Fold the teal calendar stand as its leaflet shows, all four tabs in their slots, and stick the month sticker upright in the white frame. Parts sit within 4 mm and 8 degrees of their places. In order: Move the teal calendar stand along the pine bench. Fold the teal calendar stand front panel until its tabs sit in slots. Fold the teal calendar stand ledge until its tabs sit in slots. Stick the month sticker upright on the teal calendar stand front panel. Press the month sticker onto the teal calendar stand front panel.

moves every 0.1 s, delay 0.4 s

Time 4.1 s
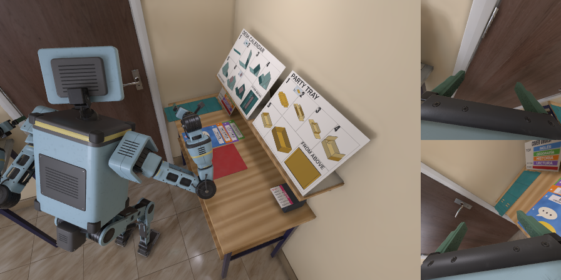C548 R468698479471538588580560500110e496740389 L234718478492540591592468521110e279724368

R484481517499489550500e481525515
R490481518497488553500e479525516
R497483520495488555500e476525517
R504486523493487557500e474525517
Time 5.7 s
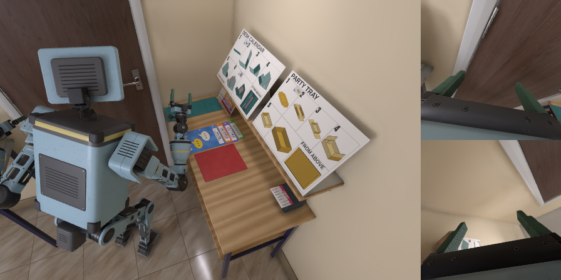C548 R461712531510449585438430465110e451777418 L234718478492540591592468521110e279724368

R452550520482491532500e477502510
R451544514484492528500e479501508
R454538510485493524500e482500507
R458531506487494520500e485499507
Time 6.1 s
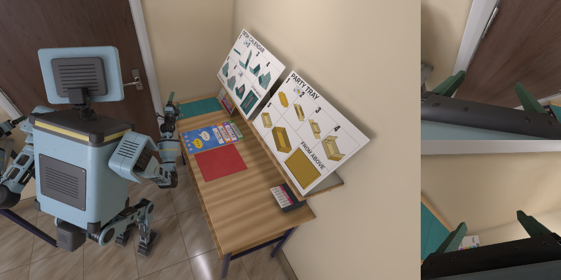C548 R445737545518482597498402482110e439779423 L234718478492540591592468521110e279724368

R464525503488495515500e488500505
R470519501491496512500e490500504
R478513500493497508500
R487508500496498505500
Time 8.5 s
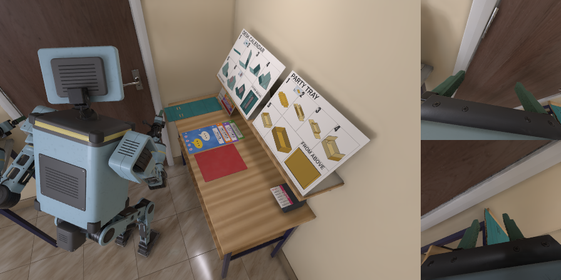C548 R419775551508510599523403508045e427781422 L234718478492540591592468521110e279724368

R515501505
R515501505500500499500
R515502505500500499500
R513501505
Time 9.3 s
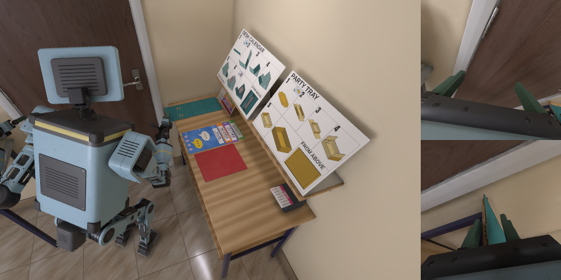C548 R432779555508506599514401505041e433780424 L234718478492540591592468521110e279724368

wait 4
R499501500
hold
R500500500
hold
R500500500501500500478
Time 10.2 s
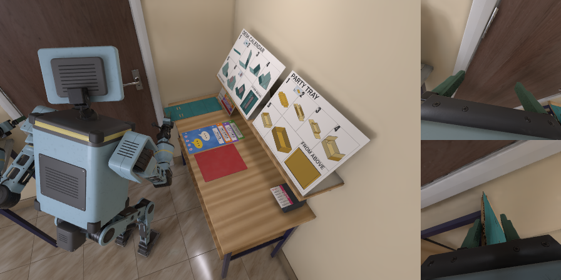C548 R432779555508506599513401505041e433779425 L234718478492540591592468521110e279724368

hold
hold
hold
R500500500500500500480
hold
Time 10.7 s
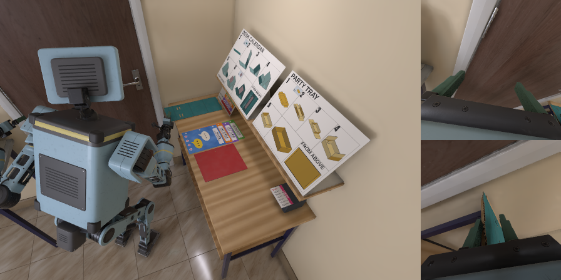C548 R432779555508506599513401505030e433780425 L234718478492540591592468521110e279724368

hold
hold
hold
hold
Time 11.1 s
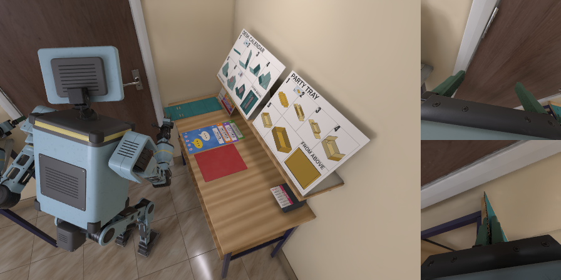C548 R432779555508506599513401505003e433780425 L234718478492540591592468521110e279724368

R500497500499500501500
R500492500499500503500
R500486500498500505500
R501482500498500506500
R501479499497500507500
R501476499497500509500e519494507
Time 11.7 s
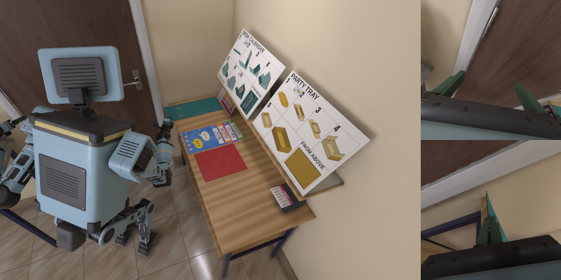C548 R432778555508507599515401506002e434779425 L234718478492540591592468521110e279724368

R501470500496500511500
R502466501495500513500
R502462500495499515500
R503460500495499515500e513487519
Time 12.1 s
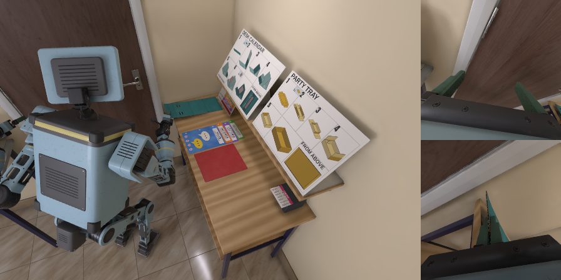C548 R433769555508511599525404509002e441777427 L234718478492540591592468521110e279724368

R503458500495500515500e512486522
R504456501495500515500e508484525
R504456501495500514500e505483526
R504455501495500514500e503481528
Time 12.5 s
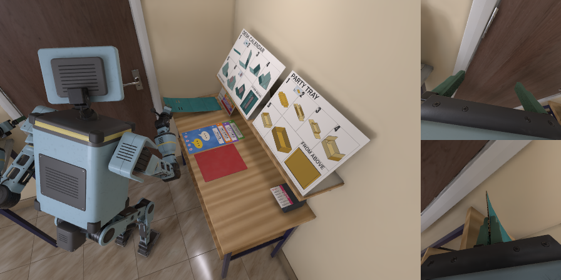C548 R434753555504520598545412516002e447773434 L234718478492540591592468521110e279724368

R505456501494500514500e502479529
R506456502495500514500e501477530
R507456502495500514500e501474530
R507456502495500514500e500472529
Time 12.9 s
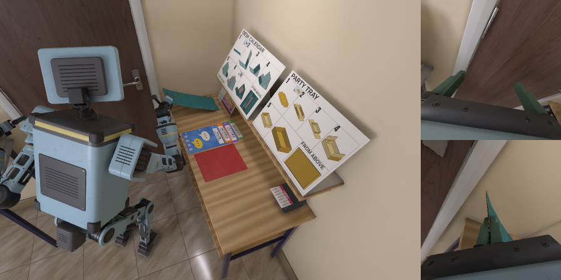C548 R435734556500527596562425521002e450766445 L234718478492540591592468521110e279724368

R506455501495499514500e500469528
R505457501494498514500e501468527
R504459500494496514500e502467525
R502460498495495513500e502467521
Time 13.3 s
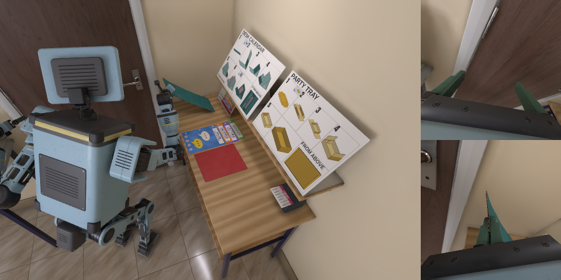C548 R438715557493533594577442526002e450755457 L234718478492540591592468521110e279724368

R500462496495493512500
R498466494494491511500
R495471492495489509500
R490476489496487507500
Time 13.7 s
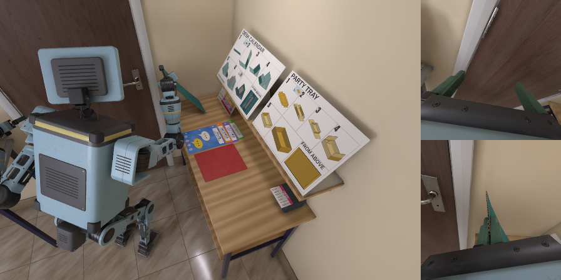C548 R439697557480538590585461535002e451741468 L234718478492540591592468521110e279724368

R487481486496484505500
R484485483497482503500
R483488481497481502500
R482489481497481502500
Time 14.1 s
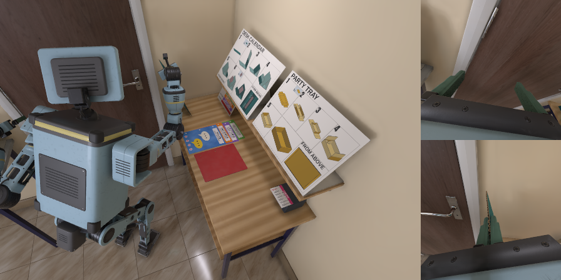C548 R437684553461540583583476551002e451729474 L234718478492540591592468521110e279724368

R481489481497481502500e503486503
R481489480497481502500e511486500
R487491484498486502500e513489498
R495496492499493501500
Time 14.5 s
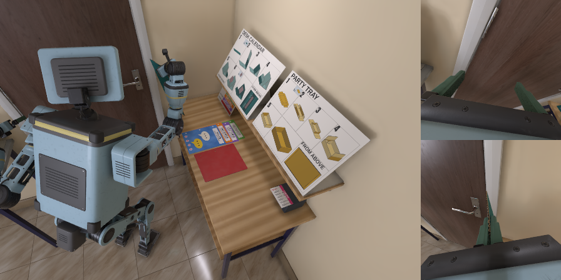C548 R429677546438541567567482572002e450722476 L234718478492540591592468521110e279724368

hold
R500500501
hold
B500499498
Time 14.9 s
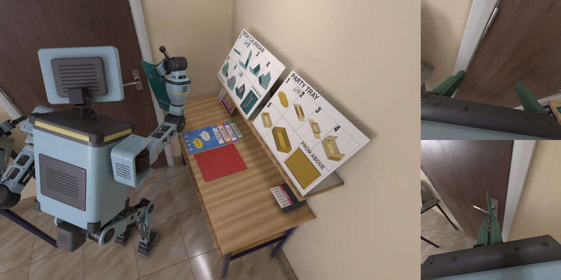C548 R424673539425540552552486584002e454718476 L234718478492540591592468521110e279724368

B501498493
B501496485
B502494477
B502492469
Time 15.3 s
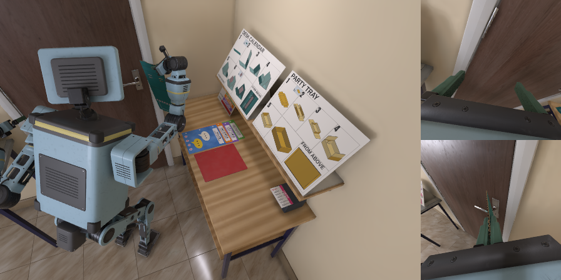C548 R424673539425541552551486585002e454718476 L234718478493540591592468521110e279724368

B503490461
B504488454
B504487448
B504485442
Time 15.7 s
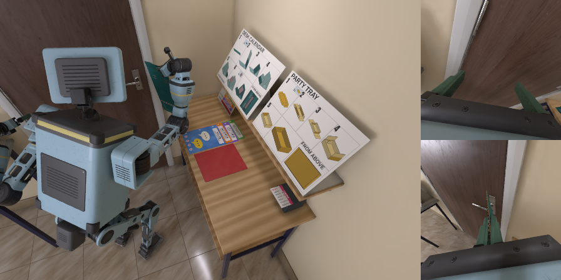C548 R435673535428540557556486581002e461718469 L242718485498540592594468515110e279724373

B505483436
R500500499 B505482431
B505481426
B506480422
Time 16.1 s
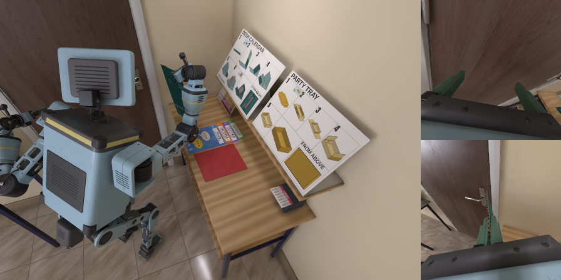C548 R460674521438540567568486572002e476718452 L261718502512540591595468501110e281724385

B506479420
B506479418
B505478416
B506478416
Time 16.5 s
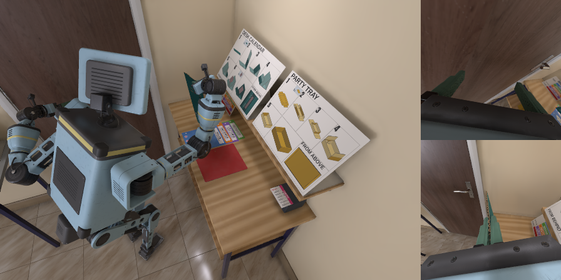C548 R491674495454540579582486555002e492718424 L293718519532540586593468480110e287724401

B506478416
B506478417
B505479418
B505480421
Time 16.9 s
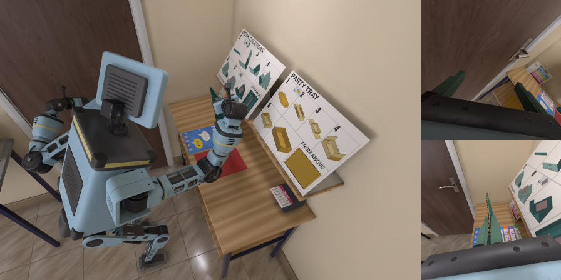C548 R519674458475540588593486533002e502718389 L333718530552540576585468458110e298724417

B505480424
B506481428
B505483433
B505484438
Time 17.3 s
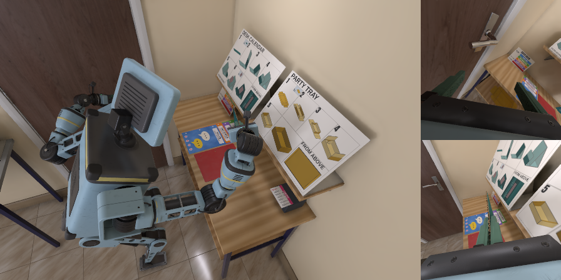C548 R536674416497540591599486510002e504718353 L374718531569540561572468439110e312724430

B504485443
B504487450
B503489457
B503491464
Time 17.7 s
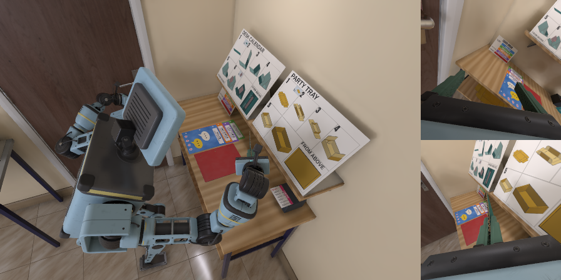C548 R543674378515540590598486490002e498718324 L407718524580540545558468425110e326724437

B502493472
B502495480
B501497488
hold
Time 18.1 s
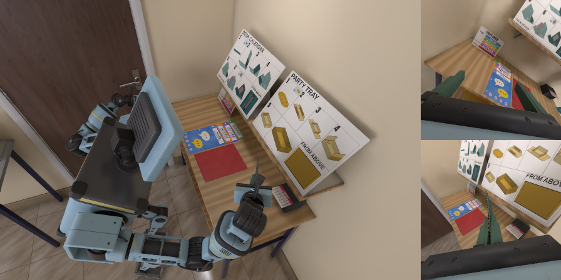C548 R543674353527540587596486476002e491718305 L428718516585540534548468418110e336724441

hold
R499500504500499500500
R495501520500494499500e500499500
R491503538500488498500e501499508
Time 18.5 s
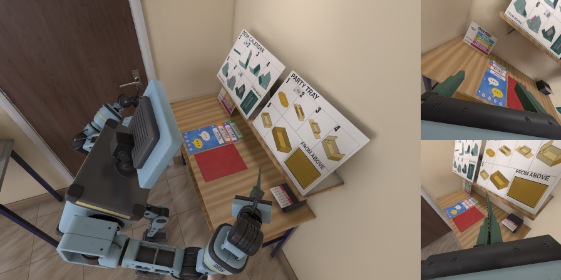C548 R542674346531540586595486473002e489718300 L434718513586540531545468416110e339724442

R489504546500486498500
R488503549501485498500
R488502548501486498500
R488503547500486498500
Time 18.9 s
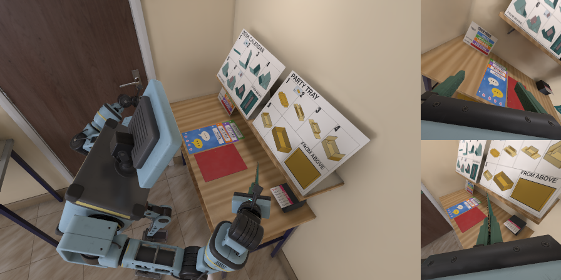C548 R540674354524540589597485481002e489718302 L434718513586540531545468416110e339724442

R488503546500486498500e501491518
R488503546500485498500e500489516
R488505543500486497500e501488514
R486506541501487497500e500491515
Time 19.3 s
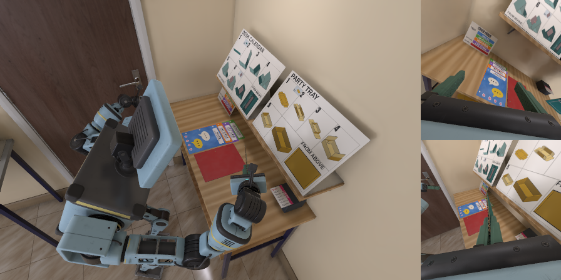C548 R536675375505539592598482502002e490716313 L434718513586540531545468416110e339724442

R483510530501489496500
R479514519502491494500e497514505
R475521507503494493500e497526491
R472524498503495492500
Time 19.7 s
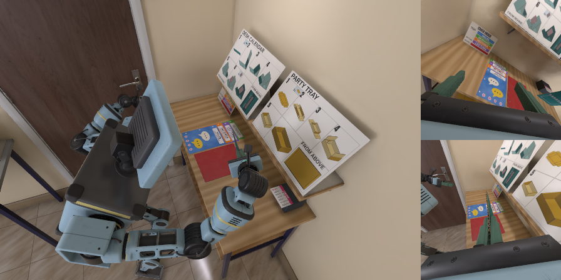C548 R530677394488538592595478522002e490711320 L434718513586540531545468416110e339724442

R468524492503496491500
R466523490504498490500
R465523488504499490500
R465523487504499489500
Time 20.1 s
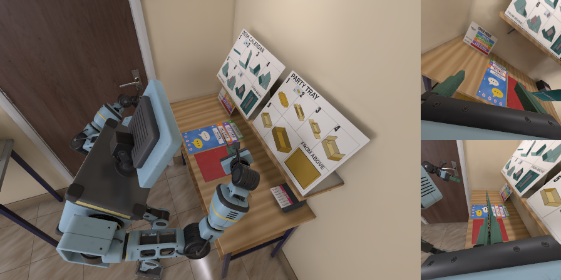C548 R520685398483536592590467530002e488721318 L434718513586540531545468416110e339724442

R465524487504499489500
R466526487504499489500
R468527487504499488500
R470529488505499488500
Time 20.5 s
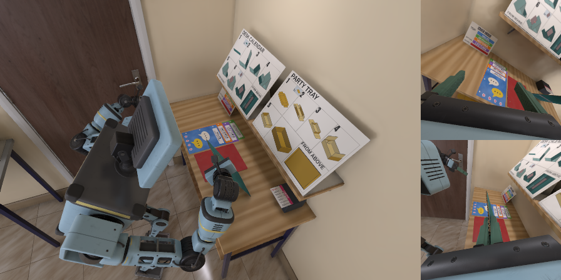C548 R505694394487534593583451529002e482738312 L434718513586540531545468416110e339724442

R475532491505499488500
R481536493505499488500
R487539495505499487500
R491541497505500487500e455532489
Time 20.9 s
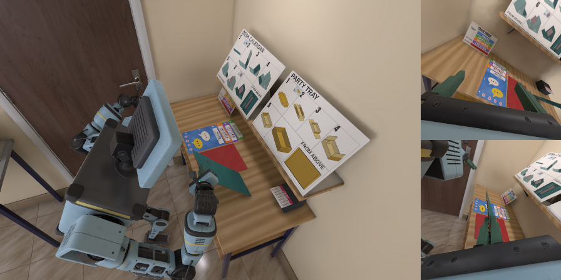C548 R492706389493529595572436525002e471755305 L434718513586540531544468416110e339724442

R494542498505500487500e455528490
R496541499505500487500e456523490
R498541499504500487500e458518490
R499541499504500488500e460514492
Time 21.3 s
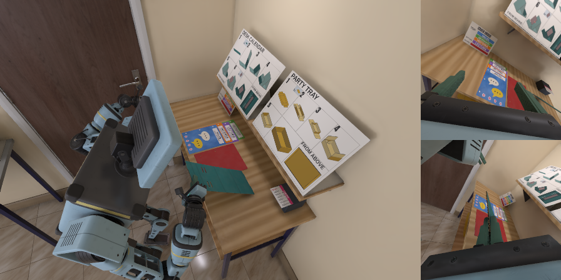C548 R485723387498523597558421520002e453769299 L434718513586540531545468416110e339724442

R499539500504500488500
R500537500504500489500
R501534500504500489500
R501533500504500489500
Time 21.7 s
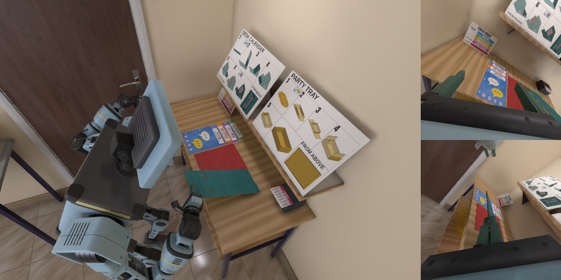C548 R484741386502517599542410515002e435778295 L434718513586540531545468416110e339724442

R500531501504500490500
R500529501503500491500
R501525500502500493500
R501521500502500494500e490502505
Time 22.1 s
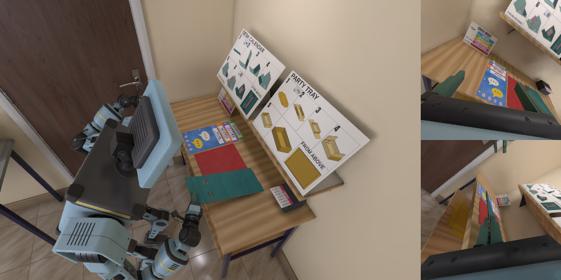C548 R484756386505511599526404509002e423781293 L434718513586540531545468416110e339724442

R501520500502500494500e490502507
R500518501502500495500
R500511500501500497500
R500504500
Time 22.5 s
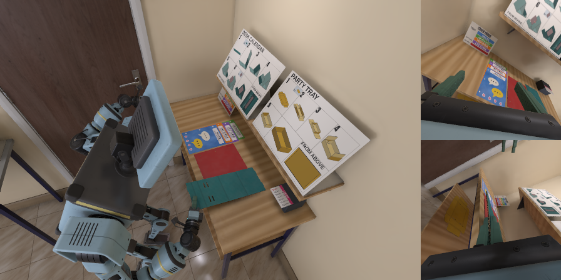C548 R484766386506507600516401506002e418781293 L434718513586540531545468416110e339724442

hold
hold
hold
hold
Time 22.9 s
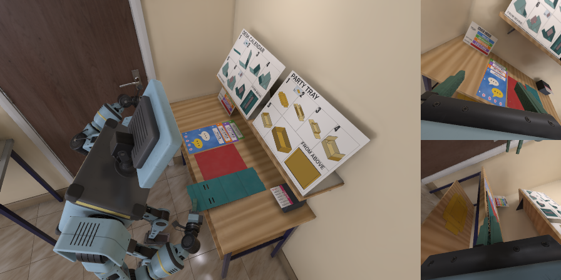C548 R484772386506504600510401503002e414782295 L434718513586540531545468416110e339724442

hold
R501499499
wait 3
R503502499500500499500
R505504498501501498500
R506505498
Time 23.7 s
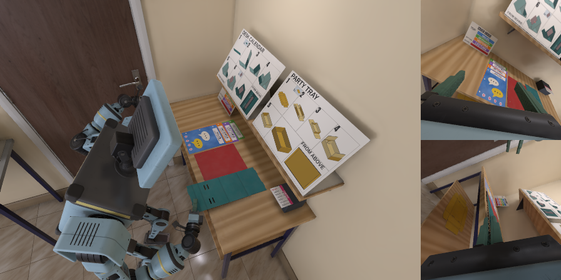C548 R484772386506504600510401504002e415782295 L434718513586540531545468416110e339724442

R506506498501501499500
R507506500501501498500
R506506501501501497500
R506506502501500497500
R506507502501500497500
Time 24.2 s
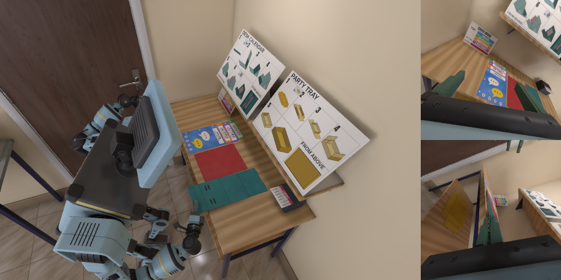C548 R486774385507503600508400502002e415782296 L434718513586540531545468416110e339724442

R504506502501500496500
R502505501501500496515
R501503500501500498512
hold
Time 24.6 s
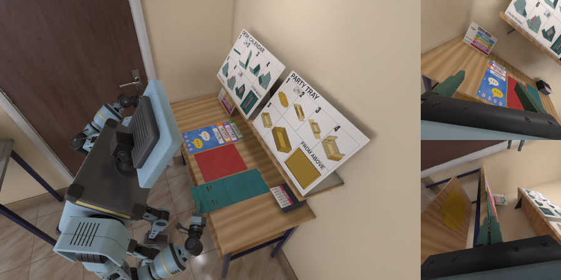C548 R488776385508501600505400501002e416782297 L434718513586540531545468416110e339724442

hold
R500500500499500500516
hold
hold
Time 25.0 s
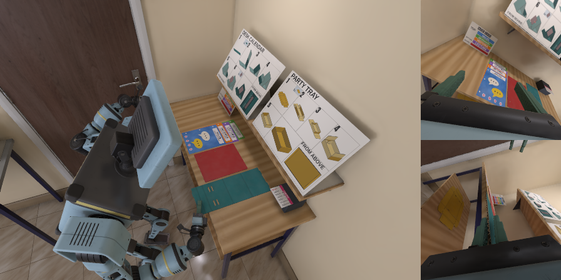C548 R489778386508499600500400499014e416782299 L434718513586540531545468416110e339724442

hold
R499500499
R492499497500500501500
R484499494500500502500
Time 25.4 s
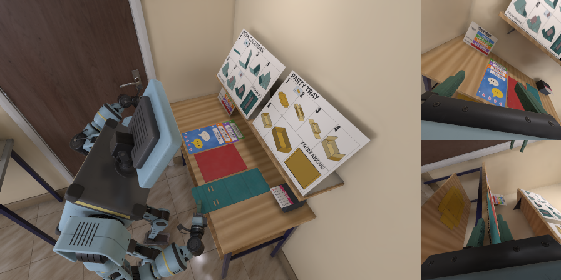C548 R489778386508500600500400500030e416782299 L434718513586540531545468416110e339724442

R480499493499500503503
R480499493499500503500
R480498493499500503500
R481499493499500503500
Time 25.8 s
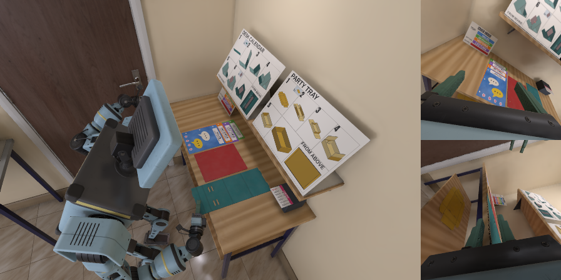C548 R486778385508500600501400500030e413782297 L434718513586540531545468416110e339724442

R488500496
R496500498
hold
hold
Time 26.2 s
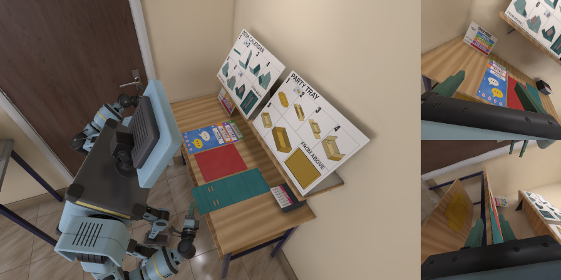C548 R477777382508503600506400502033e406782292 L434718513586540531545468416110e339724442

hold
R500495501e501495498 L500495500e498492499
R501486500e503487495 L500487500e496480499
R501478500e505480493 L500479500500500499500e494472500
R500474500e504478493 L500475500e494470501
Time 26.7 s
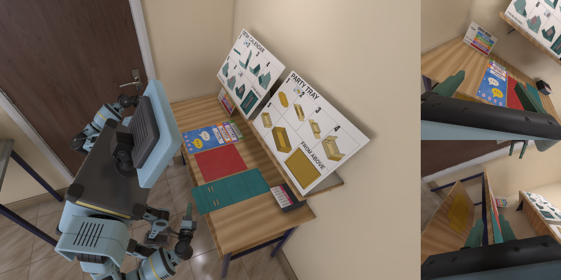C548 R476777381508503600506400502033e405781292 L434718513586540531545468416110e339724442

R499474500500500500500e503478494 L500474500e494469502
R500478500e502478495 L500477500e495471503
R499486500e500478498 L500485500500500501500e495476501
Re498485499 L500494500e497484500
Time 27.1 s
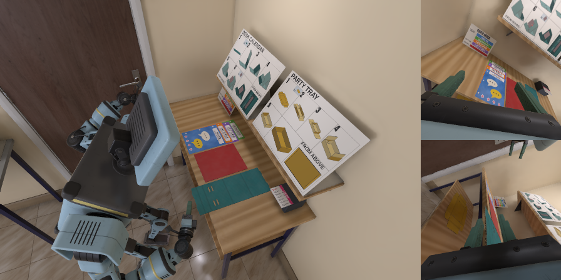C548 R477770381508503600506400502033e406774289 L433711513587539531544468416110e337714442

L500499500
hold
hold
R500499500
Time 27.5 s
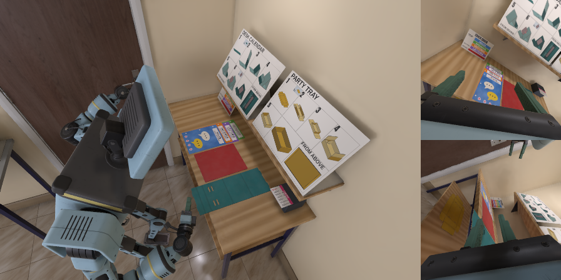C548 R477762381508503600506400502033e407766288 L434703513587539531545468416110e335703443

hold
L501500500
L503502500498501499500
L506504499497502497500
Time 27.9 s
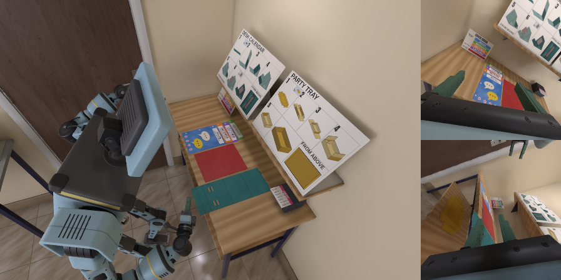C548 R476762381508503600506400502033e407766288 L434703513586540531545468416110e335703442

L509506499495502495500
L512508498493503494500
L516510496492504493500
L520512495490505492500
L524512494489506490500
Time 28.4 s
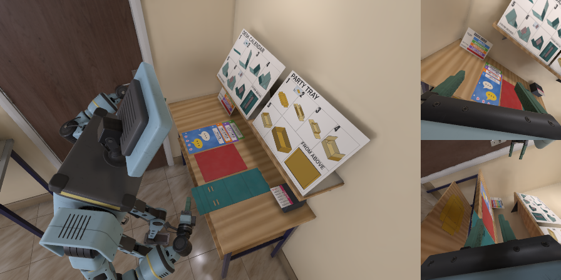C548 R476762381508503600506400502033e406766288 L435704513588538528542464417110e336706444

L527513492487507489500
L531513489486508489500
L535512486485509489500
L538511484484510489500e523532521
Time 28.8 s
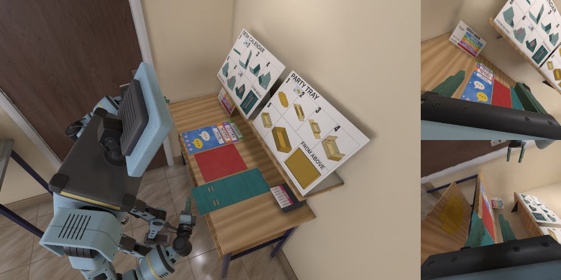C548 R476762381508503600506400502033e406766288 L443709511593531518532449420110e339714450

L541509481484512489500e526533522
L544506477484513489500
L547504473483514489500
L548502468484516490500
